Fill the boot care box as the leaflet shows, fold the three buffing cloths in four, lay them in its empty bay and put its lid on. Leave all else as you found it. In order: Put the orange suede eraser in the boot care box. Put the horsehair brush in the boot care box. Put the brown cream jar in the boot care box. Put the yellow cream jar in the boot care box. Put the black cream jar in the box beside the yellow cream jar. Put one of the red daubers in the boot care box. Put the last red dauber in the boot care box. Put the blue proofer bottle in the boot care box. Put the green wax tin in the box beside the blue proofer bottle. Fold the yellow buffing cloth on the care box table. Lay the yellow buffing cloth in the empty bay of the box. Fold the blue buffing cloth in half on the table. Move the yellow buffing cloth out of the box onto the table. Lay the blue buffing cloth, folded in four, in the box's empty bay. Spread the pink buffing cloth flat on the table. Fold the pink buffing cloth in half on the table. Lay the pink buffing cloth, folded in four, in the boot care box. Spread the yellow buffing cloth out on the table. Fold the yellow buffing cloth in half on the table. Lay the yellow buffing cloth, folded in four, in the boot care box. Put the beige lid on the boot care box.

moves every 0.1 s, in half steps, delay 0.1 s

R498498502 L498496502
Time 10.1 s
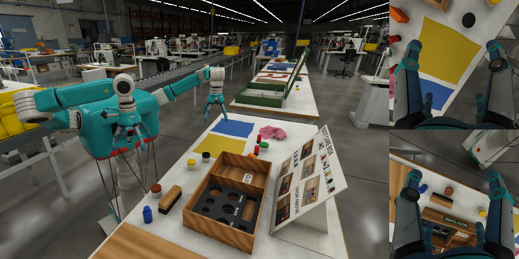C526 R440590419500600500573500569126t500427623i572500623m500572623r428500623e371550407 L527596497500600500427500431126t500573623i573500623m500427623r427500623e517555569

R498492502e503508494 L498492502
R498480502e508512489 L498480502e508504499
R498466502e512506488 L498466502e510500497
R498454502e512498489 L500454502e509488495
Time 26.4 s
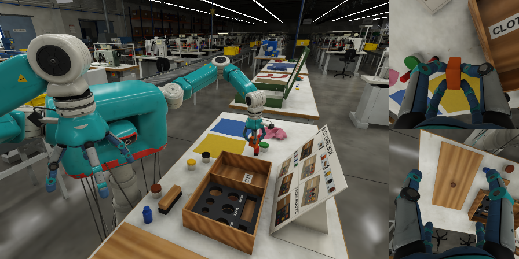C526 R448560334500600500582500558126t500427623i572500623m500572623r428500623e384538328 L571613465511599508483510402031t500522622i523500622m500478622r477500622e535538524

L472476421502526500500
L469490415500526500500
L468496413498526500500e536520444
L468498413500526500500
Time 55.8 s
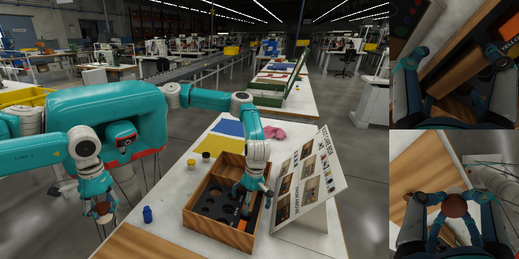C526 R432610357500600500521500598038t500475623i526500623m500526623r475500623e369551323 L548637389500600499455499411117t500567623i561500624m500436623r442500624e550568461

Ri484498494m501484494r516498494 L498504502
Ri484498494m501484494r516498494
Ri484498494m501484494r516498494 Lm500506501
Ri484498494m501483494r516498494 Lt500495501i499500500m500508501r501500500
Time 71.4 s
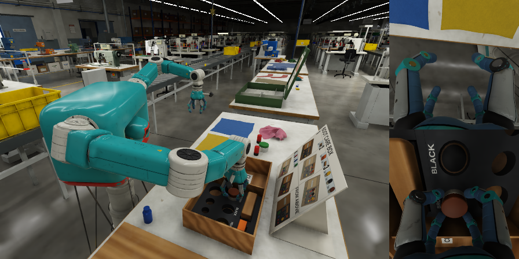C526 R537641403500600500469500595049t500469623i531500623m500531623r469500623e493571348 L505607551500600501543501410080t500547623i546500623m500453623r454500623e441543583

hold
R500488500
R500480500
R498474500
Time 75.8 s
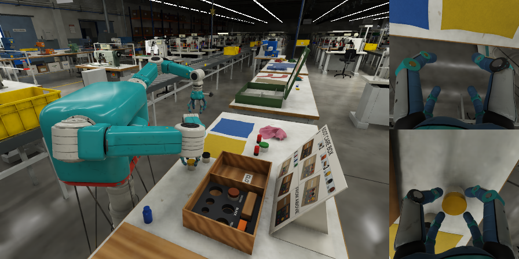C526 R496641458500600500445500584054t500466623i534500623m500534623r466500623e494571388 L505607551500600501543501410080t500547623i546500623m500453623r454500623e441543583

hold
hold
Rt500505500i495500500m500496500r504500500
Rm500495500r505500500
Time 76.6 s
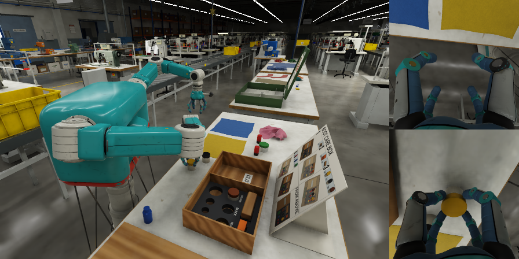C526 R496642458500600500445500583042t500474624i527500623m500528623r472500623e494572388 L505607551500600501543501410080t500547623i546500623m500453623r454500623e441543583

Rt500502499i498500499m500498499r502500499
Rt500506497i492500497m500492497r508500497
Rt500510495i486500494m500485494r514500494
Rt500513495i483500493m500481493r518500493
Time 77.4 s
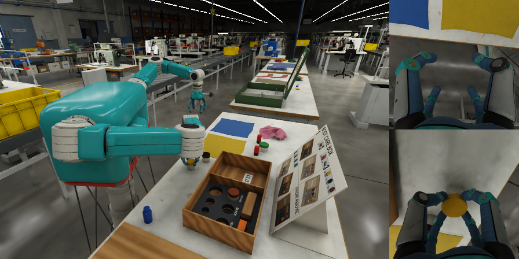C526 R496642458500600500445500584038t500475623i525500623m500527623r473500623e494572388 L505607551500600501543501410080t500547623i546500623m500453623r454500623e441543583

R498488500
R498476500
R500462500
R498450500e504464499
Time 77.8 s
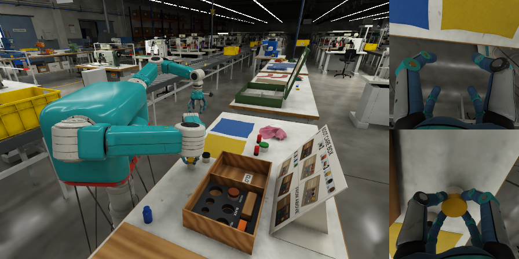C526 R496638458500600500445500584038t500475623i525500623m500527623r473500623e495569387 L505607551500600501543501410080t500547623i546500623m500453623r454500623e441543583

R498432500e505456497
R498420498
R502414488
R505418477
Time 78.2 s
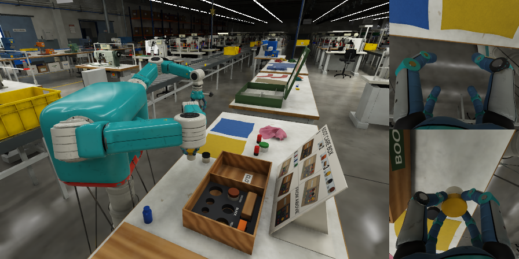C526 R496624458500600501445500584038t500475623i525500623m500527623r473500623e495562387 L505607551500600501543501410080t500547623i546500623m500453623r454500623e441544583

R515438452500504500500
R522460428500508500500
R526480415500508500500
R526492413500508500500e500492415 Lt500496500i496500500m500504500r504500500
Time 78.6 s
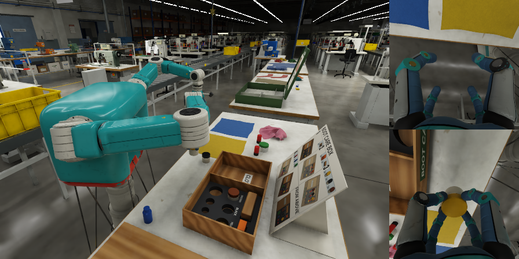C526 R500612444500600501449499586038t500475623i525500623m500527623r473500623e497555371 L505607551500600501543501410080t500547623i546500623m500453623r454500623e441544583

R526494411498508500500e495494417 L499498492500504500500t500495500i495500500m500505500r505500500
R526494413498508500500e489494418 L500500482500506500500t500495500i495500500m500505500r505500500e506494499
R526498411500508500500e485496419 L503502466500510500500t500495500i495500500m500505500r505500500e521512497
R526498411500508500500 L505500452500516500500t500495500i495500500m500505500r505500500
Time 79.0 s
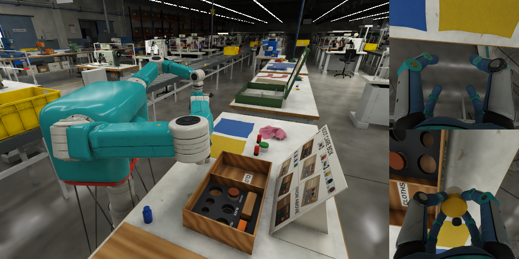C526 R505612427500600500454500589038t500475623i525500623m500527623r473500623e496554358 L506607548500600501540501408071t500542623i542500623m500458623r458500623e442543583

R526494413498508500500 L507502438500522500500t500496500i495500500m500505500r505500500
R526494413498508500500 L508502426500526500500t500495499i493500499m500508499r508500499
R526494413500508500500 L510504417500528500500t500499500i498500500m500502500r502500500
R526494413500508500500 L510506413498530500500t500493499i491500498m500509498r509500498
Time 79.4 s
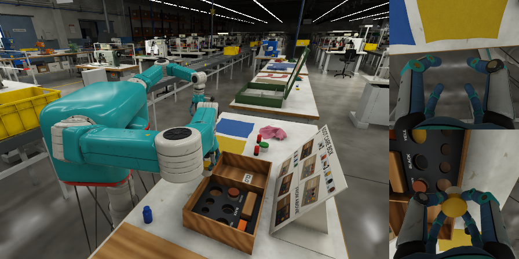C526 R511612407500600500459500591038t500475623i525500623m500527623r473500623e491553340 L507608534500600501524501403059t500536623i536500623m500464623r464500623e451547581

R526494411500508500500 L510506411498530500500t500501500i501500500m500498500r498500500
R526496413498508500500 L511506409500530500500i502500501
R524498414498508500500 L509504408500530500500t500503501m500496501e573516456
R523498420500506500500e466494455 L511504409500532500500
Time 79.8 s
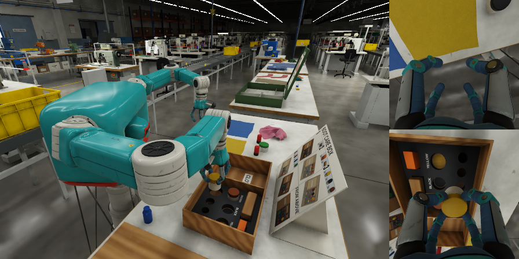C526 R517611388500600500465500593038t500475623i525500623m500527623r473500623e483554327 L510610514500600501501501400058t500536623i535500623m500464623r465500623e466553575

R519506434500506500500e471496464 L510506411498532500500i501500500
R515518448500506500500 L508506410498530500500
R509528465 L510506411500530500500
R505532477 L510504413500530498500
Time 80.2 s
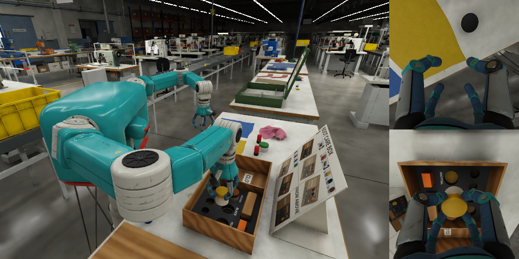C526 R521615374500600500469500595038t500475623i525500623m500527623r473500623e476554318 L512612492500600500474500403060t500537623i537500623m500463623r463500623e484557559

R502538486 L506510424498528498500
R501540496i484501494m499482493r517501494 L507514438498526500500
R500540500i484501494m499482493r517501494 L504520454500520500500
R498540500i484501494m499482493r517501494 L502524468500512500500
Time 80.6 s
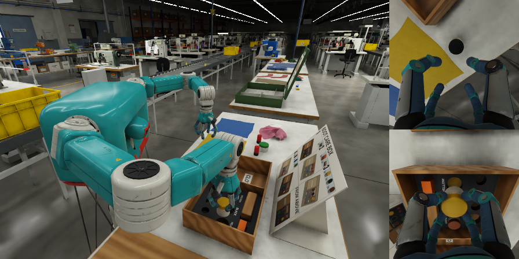C526 R522625372500600500469500595038t500475623i525500623m500527623r473500623e476559317 L514616478500600500457500410060t500537623i537500623m500463623r463500623e493561547

R498538500i484501494m499482493r517501494 L501530478
R498538502i484501494m499482493r517501493 L500538486
R500528502i484501494m499482493r517501493 L499540494
R498518500i484502494m499482493r517502493 L498540498
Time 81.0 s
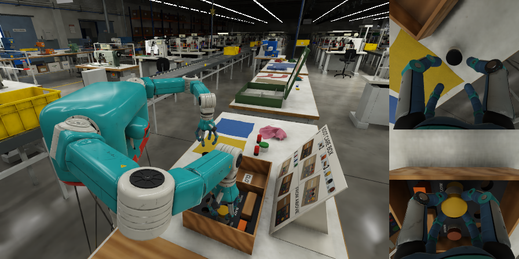C526 R522632372500600500468500595038t500475623i525500623m500527623r473500623e477563318 L514623474500600500455500411060t500537623i537500623m500463623r463500623e494564544

R498508500i484502494m499482493r517502494 L498540500
Ri484502494m499482493r517502494 L498538500
Ri484502494m499482493r517502494 L498530502
Ri484502494m499482493r517502493 L498518502
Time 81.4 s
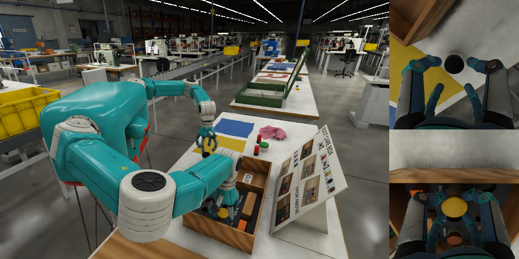C526 R522635372500600500469500595038t500475623i525500623m500527623r473500623e477564318 L514632474500600500455500411060t500537623i537500623m500463623r463500623e494570544

Ri484502494m499482493r517502493 L498508500
Ri484502494m499482493r517502493
Ri484502494m499482493r517502493
Ri484502494m499482493r517502493
Ri484502494m499482493r517502493
Ri484502494m499482493r517502493
Ri484502494m499482493r517502493 L498500502t500499500i499500500m500501500r501500501
R496500499i484502494m499482493r517502493 L498506502
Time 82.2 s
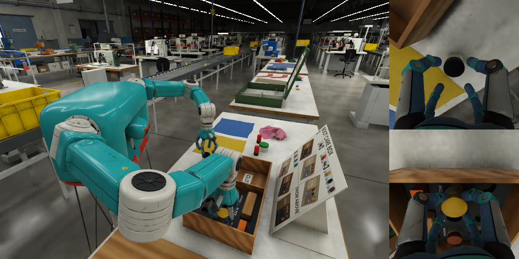C526 R522634372500600500468500595038t500475623i525500623m500527623r474500623e477564318 L514634474500600500455500411060t500537623i537500623m500463623r463500623e494571544

R494500497i484502494m499482493r517502493 L498512500t500498500i498500500m500502500r502500500
R494502497i484502494m499482493r517502493 L498518500t500494498i492500498m500508498r508500498
Ri484502494m499482493r517502493 L498522500500502498500t500497499i497500499m500503499r504500499
Ri484502494m499482493r517502493 L498520500t500493498i491500498m500509498r510500498
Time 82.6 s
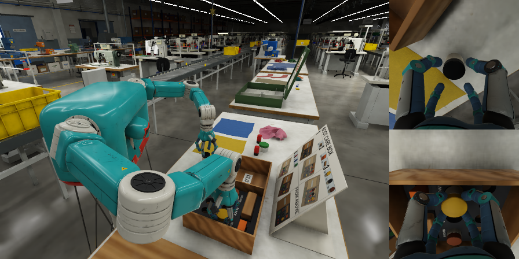C526 R521635372500600500468500595038t500475623i525500623m500527623r474500623e476565318 L514637474500600500455500411055t500534623i534500623m500466623r466500623e494573544

Ri484502494m499482493r517502493 L498516502500500500500t500502501i502500501m500498501r498500501
Ri484502494m499482493r517502493 L498512502
Ri484502494m499482493r517502493 L498508500
Ri484502494m499482493r517502493
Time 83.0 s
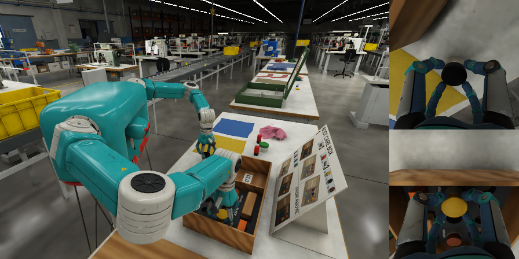C526 R521635372500600500468500595038t500475623i525500623m500527623r474500623e476565318 L514641475500600500455500411052t500533623i532500623m500468623r468500623e493576543

Ri484502494m499482493r517502493
Ri484502494m499482493r517502493 Lt500496500i496500500m500504500r504500500
Ri484502494m499482493r517502493 Lt500495500i495500500r505500500
Rt500511496i484502494m499482493r517502493 Lt500495500m500505500r505500500
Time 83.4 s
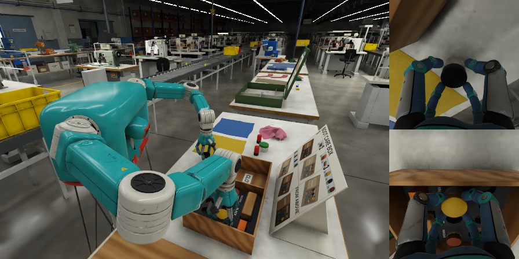C526 R521635372500600500468500595038t500475623i525500623m500527623r474500623e476565318 L514641474500600500455500411048t500531623i531500623m500469623r469500623e493576543

Ri484502494m499482493r517502493 Lt500495500i495500500m500504500r505500500
Ri484502494m499482493r517502493 Lt500495500i495500500m500504500r505500500
Ri484502494m499482493r517502493 Lt500495500i495500500m500504500r505500500
Ri484502494m499482493r517502493 Lt500498499i496500499m500504499r504500499
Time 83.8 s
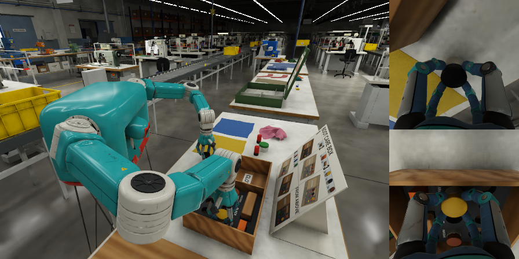C526 R521635372500600500468500595039t500475623i525500623m500527623r474500623e476565318 L514641474500600500455500411042t500527624i528500623m500472623r473500624e493576543

Ri484502494m499482493r517502493 Lt500494497i490500496m500510496r510500496
Ri484502494m499482493r517502493 Lt500489495i484500493m500516493r516500493
Ri484502494m499482493r517502493 Lt500488495i483500493m500517493r517500493
Ri484503494m499482493r517502493 Lt500489496m500516494
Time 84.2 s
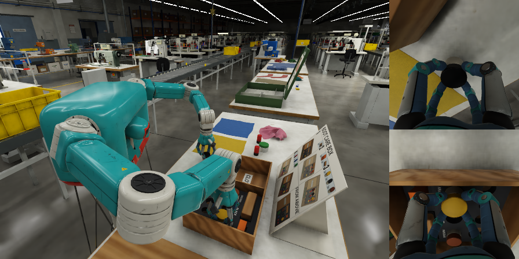C526 R521635372500600500468500595039t500475623i525500623m500527623r474500623e476565318 L514641474500600500455500411039t500526623i526500623m500473622r474500623e493576543

Ri484503494m499482493r517502493
Ri484503494m499482493r517503493
Ri484503494m499482493r517503493
Ri484503494m499482493r517503493
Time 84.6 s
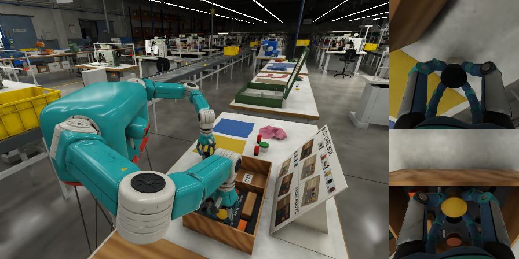C526 R521635372500600500469500595039t500475623i525500623m500527623r474500623e476565318 L514641474500600500455500411039t500526623i526500623m500473622r474500623e493576543

Ri485503494m499482493r517503493
Ri485503494m499482493r517503493
Ri485503494m499482493r517503493
R498500500i484503494m499482493r517503493 L498488500
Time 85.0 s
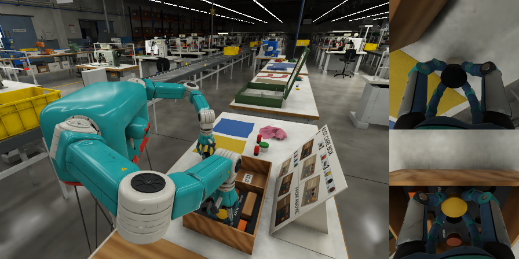C526 R521635372500600500469500595039t500475623i525500623m500527623r474500623e476565318 L514641474500600500455500411039t500526623i526500623m500473622r474500623e493576543

R498502500i485503494m499482493r517503493 L498476500
R498504500i485503494m499482493r517503493 L498460500
R498504500i485503494m499482493r517503493 L498446500
R498504500i485503494m499482493r517503493 L498436500
